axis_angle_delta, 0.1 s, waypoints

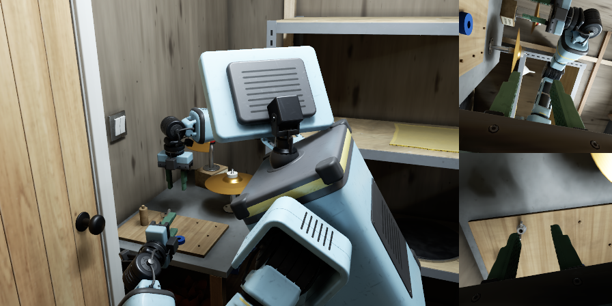R 554 -297 124, 0 -2 -100, -100 -2 0, 40. L 435 -4 147, 8 -99 8, 0 8 100, 40. Base. Camera -47 956 726, 29 -90 -33, -95 -30 -2

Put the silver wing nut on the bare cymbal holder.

right position: 2.0 1.4 -1.5; rotation: 0.01 -0.04 -1.00 8.7
left position: 0.0 0.0 0.1
base: 0.0 0.0 0.0
